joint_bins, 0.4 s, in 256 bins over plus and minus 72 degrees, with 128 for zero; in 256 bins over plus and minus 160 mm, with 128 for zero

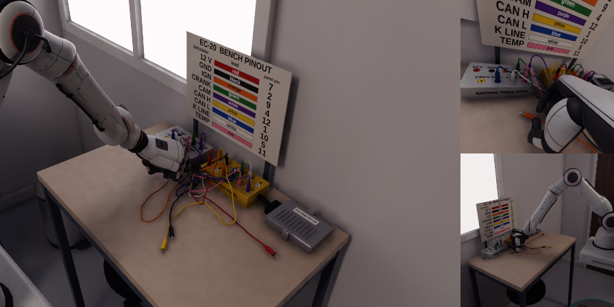R joints -22 37 109 96 -27 -24, 696 189 17, 18 24 -95, 80 -61 0, 3, tips 24 48 155, 25 85 156, 9 61 106, -14 57 94, -30 55 85. Torso joints 582. Base. Camera 57 -570 778, 65 51 -57, 65 -76 6

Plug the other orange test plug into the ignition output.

127 133 126 124 127 134 6 128 128 128 128 128 128 128 128 128 128 128 128 128 128 128 128 128 128 128
